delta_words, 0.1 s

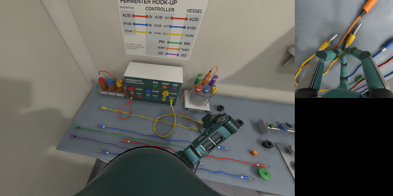R 360 679 270, 4 100 -2, -9 -1 -100, 9, tips 0 -13 153, 11 6 153, -11 6 152. Base. Camera 695, 0 79 61, 100 0 0

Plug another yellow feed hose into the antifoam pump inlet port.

R left 1 down 7 near 2 tipnear 1 close 9t500505500i496497499m503498500 B500500500
